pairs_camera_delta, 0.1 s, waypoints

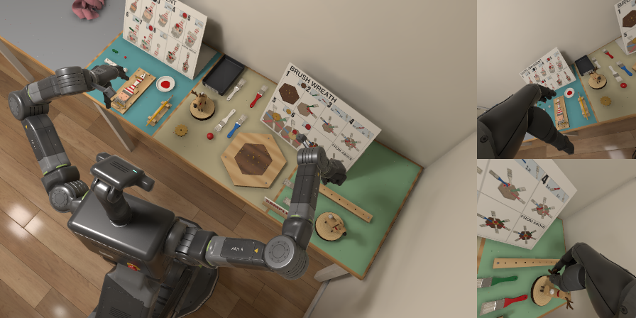R 308 75 1279, -1 59 80, 94 -28 21, 0, tips 15 39 125, 16 54 126, 7 44 66, -10 42 59, -21 41 53. L -404 -226 1223, 0 37 93, -37 86 -35, 96, tips 15 12 123, 21 -106 124, 4 -106 125, -13 -107 122, -28 -104 102. Base. Camera 1419, 0 -38 -93

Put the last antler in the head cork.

R: position x=+10 y=+28 z=-11 rotation rx=+0.6 ry=+2.4 rz=+15.7 thumb thumb_x=+0 thumb_y=+7 thumb_z=-2 index index_x=+1 index_y=-7 index_z=-2 middle middle_x=+0 middle_y=+0 middle_z=+0 ring ring_x=+1 ring_y=-1 ring_z=+1 little little_x=+1 little_y=-1 little_z=+2 | L: position x=+0 y=+0 z=+0 rotation rx=-0.1 ry=-0.1 rz=+0.0 | base forward=+0 left=+0 turn_left=-0.1
